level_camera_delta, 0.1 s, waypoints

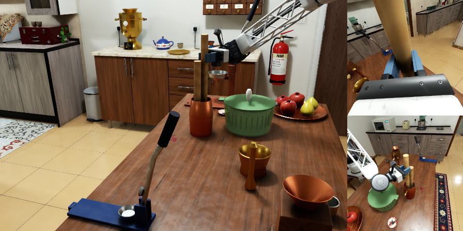R 128 247 1317, -79 0 -61, -61 0 79, 31. Camera 605, -1 36 93, 100 2 0

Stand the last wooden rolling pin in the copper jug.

R500565500500501499470
